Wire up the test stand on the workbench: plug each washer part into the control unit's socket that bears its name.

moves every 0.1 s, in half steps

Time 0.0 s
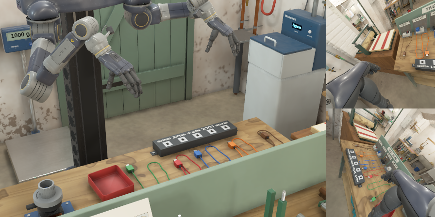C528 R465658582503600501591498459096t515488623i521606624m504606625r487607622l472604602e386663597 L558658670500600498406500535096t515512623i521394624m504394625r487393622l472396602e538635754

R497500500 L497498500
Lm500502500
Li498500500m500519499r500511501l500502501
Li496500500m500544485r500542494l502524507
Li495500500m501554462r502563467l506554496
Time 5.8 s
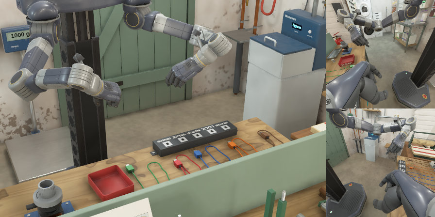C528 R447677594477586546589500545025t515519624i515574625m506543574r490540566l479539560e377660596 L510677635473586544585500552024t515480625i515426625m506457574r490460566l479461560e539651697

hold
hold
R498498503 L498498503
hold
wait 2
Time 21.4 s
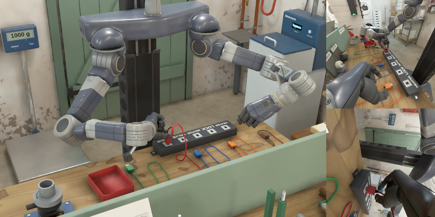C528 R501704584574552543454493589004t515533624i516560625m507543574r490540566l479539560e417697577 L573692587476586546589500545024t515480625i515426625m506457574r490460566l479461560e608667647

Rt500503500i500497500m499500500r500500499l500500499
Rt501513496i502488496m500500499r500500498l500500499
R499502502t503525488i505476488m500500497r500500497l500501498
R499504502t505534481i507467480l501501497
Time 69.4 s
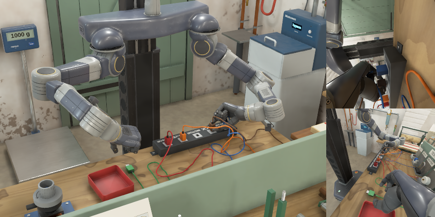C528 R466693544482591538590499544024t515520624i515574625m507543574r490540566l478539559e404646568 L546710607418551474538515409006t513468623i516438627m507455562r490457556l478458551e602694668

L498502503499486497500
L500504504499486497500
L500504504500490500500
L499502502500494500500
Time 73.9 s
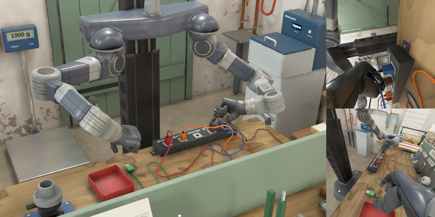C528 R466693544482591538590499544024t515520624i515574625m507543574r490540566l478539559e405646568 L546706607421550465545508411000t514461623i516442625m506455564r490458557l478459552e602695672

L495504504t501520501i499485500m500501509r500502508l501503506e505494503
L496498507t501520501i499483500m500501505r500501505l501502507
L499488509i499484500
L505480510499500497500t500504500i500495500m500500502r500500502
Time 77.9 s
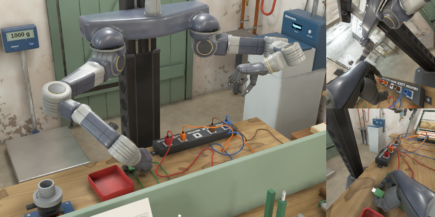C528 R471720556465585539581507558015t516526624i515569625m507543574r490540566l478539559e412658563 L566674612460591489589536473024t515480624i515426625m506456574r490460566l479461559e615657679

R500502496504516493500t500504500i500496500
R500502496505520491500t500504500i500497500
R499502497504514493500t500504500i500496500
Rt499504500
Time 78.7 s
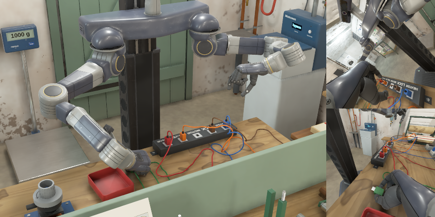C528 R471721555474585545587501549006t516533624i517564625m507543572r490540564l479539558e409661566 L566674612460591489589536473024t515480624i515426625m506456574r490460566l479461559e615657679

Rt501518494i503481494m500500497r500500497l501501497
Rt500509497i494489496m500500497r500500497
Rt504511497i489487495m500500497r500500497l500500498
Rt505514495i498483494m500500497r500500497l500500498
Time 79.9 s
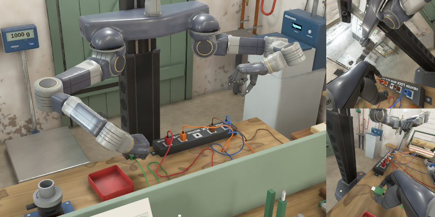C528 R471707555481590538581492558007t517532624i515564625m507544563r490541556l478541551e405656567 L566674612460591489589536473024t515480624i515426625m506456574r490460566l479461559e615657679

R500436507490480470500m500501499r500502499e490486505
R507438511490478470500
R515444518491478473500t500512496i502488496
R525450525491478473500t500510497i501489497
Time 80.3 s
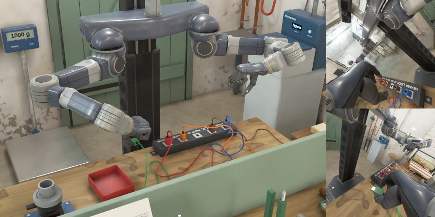C528 R474694557496596529567481572008t517532624i516564625m507545562r490543556l478541551e403653569 L566674612460591489589536473024t515480624i515426625m506456574r490460566l479461559e615658679

R535462531492480471500e504506498
R541474537492480471500e504510498
R544486539490478470500e511518493
R546496540490478470500t500512496i502488496e514528492
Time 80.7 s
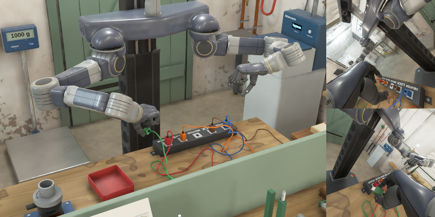C528 R485688565515596522547474585008t517532624i515564625m507545562r490543556l478541551e403656568 L566674612460591489589536473024t515480624i515426625m506456574r490460566l479461559e615658679

R546500540492480471500t500515495i502485495e517528492
R546502540492480471500t500512497i502488497e517528492
R546502540490478470500t500510497i502489497e520530491
R544502539489478472500t500512496i502488496e525532490
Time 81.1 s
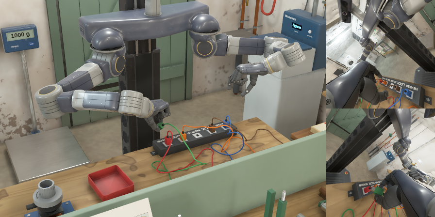C528 R495688572531593519529472592008t516532624i515564625m507545562r490543556l478541551e407662567 L566674612460591489589536473024t515480624i515426625m506456574r490460566l479461559e615658679

R544502539489480472500t501510497i502489497e524530491
R546504540490480470500e526532492
R546504540492478471500e530528490
R545504537492478471500t500510497e532526489
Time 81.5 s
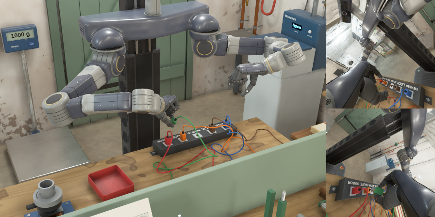C528 R507689582549585519504476597008t517532624i516564625m507545562r490543556l478541551e413668565 L566674612460591489589536473024t515480624i515426625m506456574r490460566l479461559e615657679

R547502538490478470500
R546502540490480470500
R544506539489480472500
R545510537489478472500e539524494
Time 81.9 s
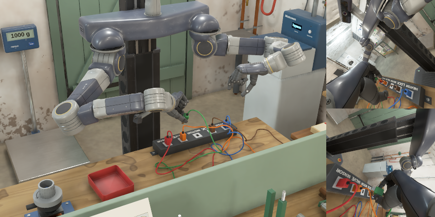C528 R518690590563574522484485598008t516532624i516564625m507545562r490543556l478541551e421675563 L566674612460591489589536473024t515480624i515426625m506456574r490460566l479461559e615658679

R543516536490478470500e540524496
R543524533492480471500e535532500
R534534528492480471500e531538507
R524542522489478472500e520540513
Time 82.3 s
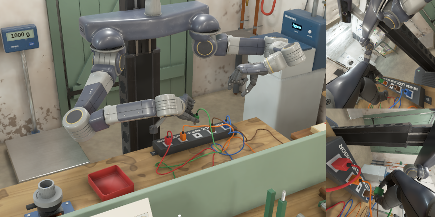C528 R528696597574561528466498594008t516532624i516564625m507545562r490543556l478541551e428682563 L566674612460591489589536473024t515480624i515426625m506456574r490460566l479461559e615657679

R513544513491480473500e514538516
R505540508491482476500
R501528503495490485500
R498516499t500511497
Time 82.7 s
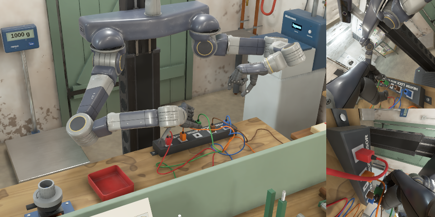C528 R529703599579551534457508590008t516532624i516564625m507545562r490543556l478541551e430689567 L566674612460591489589536473024t515480624i515426625m506456574r490460566l479461559e615658679

R497506501
R497500501497500501500
hold
R499498502500500500500
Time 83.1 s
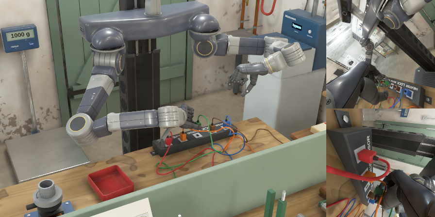C528 R529704598579552533457508590008t516532624i516564625m507545562r490543556l478541551e430689567 L566674612460591489589536473024t515480624i515426625m506456574r490460566l479461559e615657679

hold
R498500503
R498508503500498500500
R499514502
R499514502501498498500
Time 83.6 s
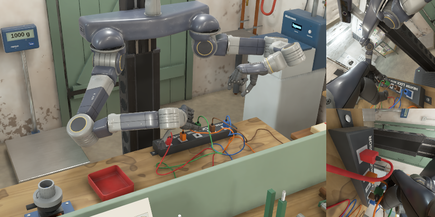C528 R529705599579552534456508589008t516532624i516564625m507545562r490543556l478541551e430690567 L566674612460591489589536473024t515480624i515426625m506456574r490460566l479461559e615657679

R499514502
R497512501
R497510501
R497508501502500501500
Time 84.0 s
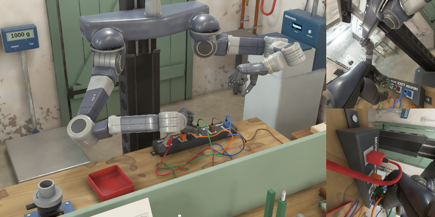C528 R529708599579551535456508589008t516532624i516564625m507545562r490543556l478541551e430692568 L566674612460591489589536473024t515480624i515426625m506456574r490460566l479461559e615657679

R498508499503500502500e501498498
R500508500505500503500
R501510498509500505500t502514496i502486496
R502512497509500505500t502517494i502483494
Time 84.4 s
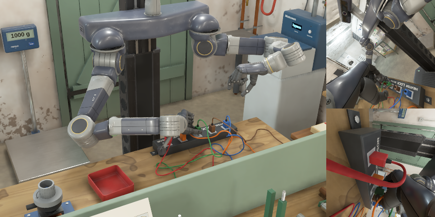C528 R529709598577551537455502589008t514532624i516564625m507545562r490543556l478541551e431692568 L566674612460591489589536473024t515480624i515426625m506456574r490460566l479461559e615657679

R502512497507500504500t503520493i503480493
Rt504522492i504477492
Rt506524491i505475490
Rt505525490i505473489
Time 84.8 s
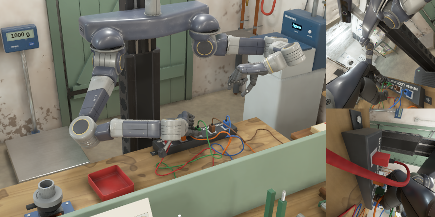C528 R529710598576551539455499589006t513534623i517565625m507545562r490543556l478541551e431693569 L566674612460591489589536473024t515480624i515426625m506456574r490460566l479461559e615658679

hold
R499506497
hold
Rt506525490
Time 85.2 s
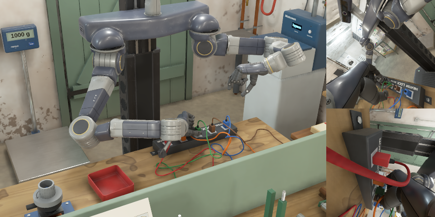C528 R529711598576551539455499589006t512534623i515565625m507545562r490543556l478541551e431693569 L566674612460591489589536473024t515480624i515426625m506456574r490460566l479461559e615658679

R499502502495502497500t505520492i504477491m500499502r500500501
R498496503489502495500t504509497i502487496m500498504r500499502l501498502
R498496503490500496500t503496501i501499500m500497507r500498506l501498505
R499496502495500497500t502493501i500503500m499501507r500498509l500498507
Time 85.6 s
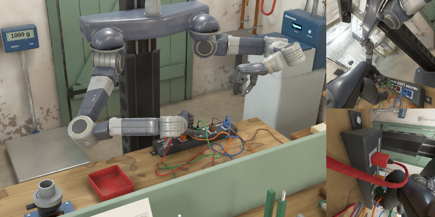C528 R529710598578552536455504589007t514532624i515565625m507543566r490541559l479540554e430693569 L566674612460591489589536473024t515480624i515426625m506456574r490460566l479461559e615658679

R499498502t501493501i500504501m499501507l500499506
Rt500494500i499503500
Ri500501500m500500503
Rt501497500i500499500
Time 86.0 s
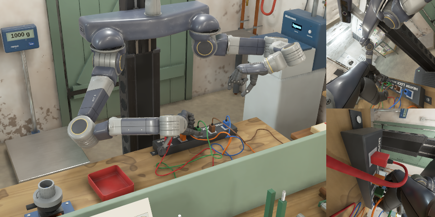C528 R529710598578551536456505589017t515525624i515569626m506544573r490540566l479539559e430693569 L566674612460591489589536473024t515480624i515426625m506456574r490460566l479461559e615657679

R499492502503500502500t501499500i500499500
R499480502511498505500
R499472502515498507500t500502500e512486488
R499470502515498507500t500501500i500499500
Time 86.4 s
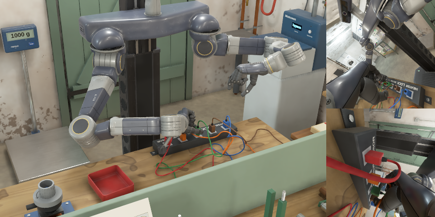C528 R529706599576551540455498589017t516524624i515568626m506544574r490541566l479539559e432691567 L566674612460591489589536473024t515480624i515426625m506456574r490460566l479461559e615657679

R499478502510500506500t499509500i500490500
R501490503503500502500t499512500i500489500
Ri501493500
Rt500504500i500496500
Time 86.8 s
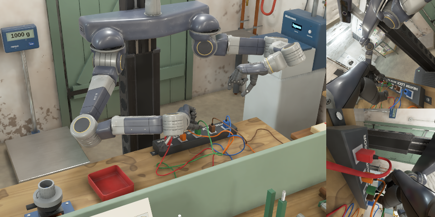C528 R530704599575551542455493589002t515535624i516559626m506544574r490541566l479539559e433690566 L566674612460591489589536473024t515480624i515426625m506456574r490460566l479461559e615657679

R498502499t501502499i501495499
Rt501510497i502487496m500500498r500500498l500501498
R499502502t500501500i500501500m500500501r500500501l500501500
R499504502m500500501r500500501l500500501
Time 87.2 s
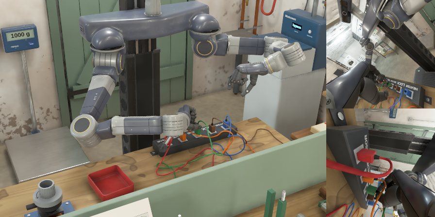C528 R530704599575551542455493589000t515537624i516555625m506544573r490540565l478539558e433690567 L566674612460591489589536473024t515480624i515426625m506456574r490460566l479461559e615657679

R497506501
R498508499
R498510499
R498514499
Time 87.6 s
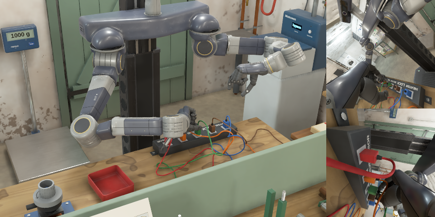C528 R530705599575551542455493589000t513537624i516558626m506544574r490541566l478539560e433691567 L566674612460591489589536473024t515480624i515426625m506456574r490460566l479461559e615657679

R499518497t502499501
R500522496t503498501
R500524493t505497501i501497499
R500524493t506496502i501495499
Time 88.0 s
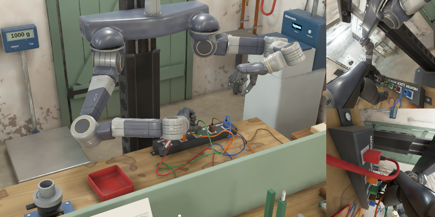C528 R530706598575550543454492589000t511540623i515561627m506544575r490541566l478539560e433692568 L566674612460591489589536473024t515480624i515426625m506456574r490460566l479461559e615657679

R501524494t507495502i501494498
Rt508494502i501492498
Rt509493502i502491498
Ri501492498
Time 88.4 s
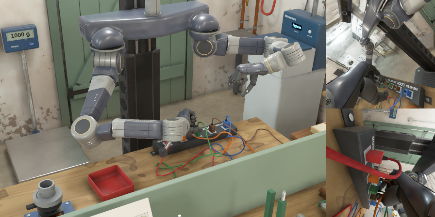C528 R530707598575550543454492589000t513538624i515561626m506544575r490541566l478539560e433692568 L566674612460591489589536473024t515480624i515426625m506456574r490460566l479461559e615658679

Rt508497501i502491498
Rt503500500i502490497
Rt501501500i502489497
R500516500t499496499i501495497
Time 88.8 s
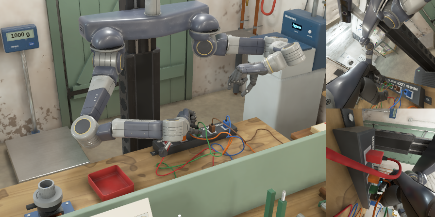C528 R530707598575550543454492589005t520533626i515560626m506544575r490541566l478539560e433692568 L566674612460591489589536473024t515480624i515426625m506456574r490460566l479461559e615658679

R499510502t498486499i501505498
R498502503t497482498i501510498
R496496507t496490499i500512499e496492495
R490488508t497498500i500512500e494490494
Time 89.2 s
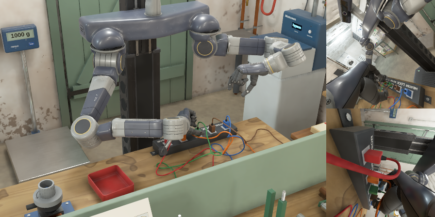C528 R530707598575551542455492589025t517517624i516569624m506544575r490541566l478539560e433692567 L567674612460591490589537473024t515480624i515426625m506456574r490460566l479461559e615658679

R484472499t498502500i499506501e490488496
R476458493500500500500i499502501e484482495
R467442485501504506500e477474491
R459430479504508509500i500499501e470466488
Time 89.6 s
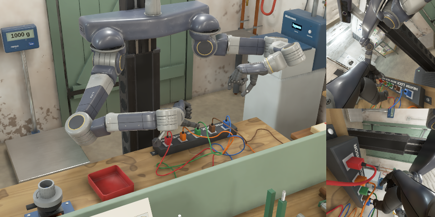C528 R524696596574553541457491590026t515519624i515575625m506544574r490541566l478539560e429688566 L566674612460591489589536473024t515480624i515426625m506456574r490460566l479461559e615657679

R452426475506512518500e465458488
R451428472507516523500e464452490
R450432471508518526500e462450493
R449438469509518527500e463452496
